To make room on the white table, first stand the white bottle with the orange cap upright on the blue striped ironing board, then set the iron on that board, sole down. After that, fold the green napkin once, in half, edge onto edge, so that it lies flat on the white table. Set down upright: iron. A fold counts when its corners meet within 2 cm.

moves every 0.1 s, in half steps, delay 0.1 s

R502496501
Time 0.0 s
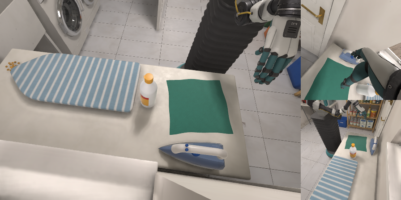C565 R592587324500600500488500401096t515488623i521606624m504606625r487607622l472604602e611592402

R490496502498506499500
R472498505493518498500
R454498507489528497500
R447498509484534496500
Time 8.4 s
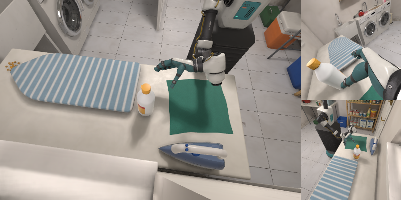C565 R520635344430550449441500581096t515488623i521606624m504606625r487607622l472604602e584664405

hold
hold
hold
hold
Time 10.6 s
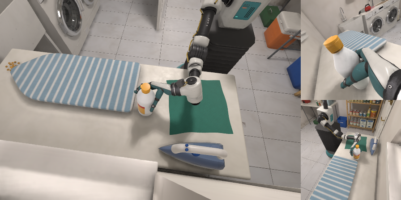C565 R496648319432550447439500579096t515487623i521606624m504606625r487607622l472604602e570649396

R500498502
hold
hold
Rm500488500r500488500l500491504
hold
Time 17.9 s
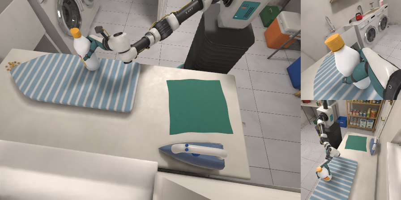C565 R419637382422550463456499590074t514501625i520592627m504588626r487591622l473589609e523639430

Rt501497500i500502500m500505500r500505500l500505498
Rt502493499i501509499m500518499r500514500l500514494
Rt502492498i501510497
Rt502492498i501510497m501511499r501509499
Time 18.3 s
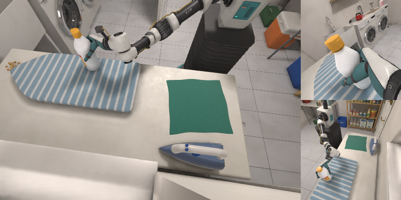C565 R419637382422550463456499590089t514493624i520598626m503596626r487598622l473593608e523639430

Ri501508497l499505497
Rt500499500i501505498
Rm500499500
R503496503498500500500i500498501
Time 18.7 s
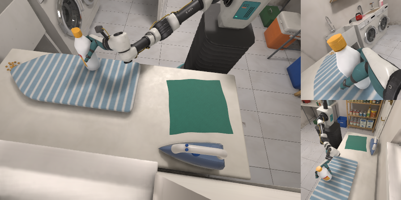C565 R419637382422550463456499590096t516486622i521609622m504607625r488607622l473601604e523639430

Ri500496502
hold
hold
R504496501i500498501
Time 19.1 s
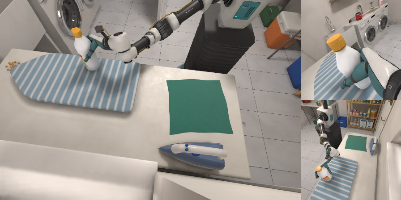C565 R419637382422550462456500590096t515487623i521607624m504606625r488607622l473601604e523639431

hold
hold
Ri499498501
hold
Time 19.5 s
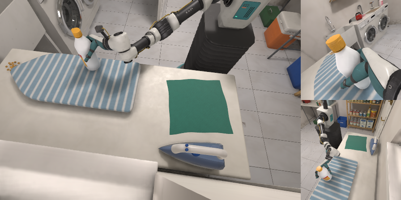C565 R419637382422550462456500590096t515487623i521606624m504606625r488607622l473601604e523639431

R507494504
R526486514
R546474526
R560454533
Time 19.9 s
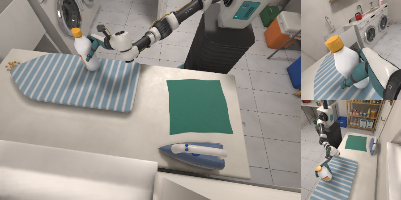C565 R422636383422550462456500590096t515487623i521605624m504606625r488607622l473601604e522640433

R564438532i500501500
R560420526506498499500
R558408518512494497500
R556400511521490495500
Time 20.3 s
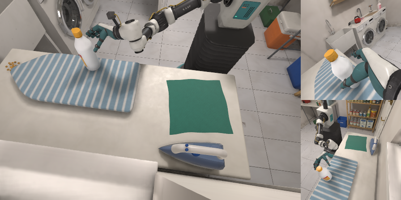C565 R434624389423551463455498589096t515487623i521605625m504606625r488607622l473601604e517638446

R557400504529486493500t500511502i500495501m500494500r500494500l500494503
R559410498533482492500t500517502i500488501m500488500r500488500l500489505
R559426489531478492500t500515501m500488500r500488500l500489504
R559442479527472493500t500510500i501493499m500488500r500488500l500490502
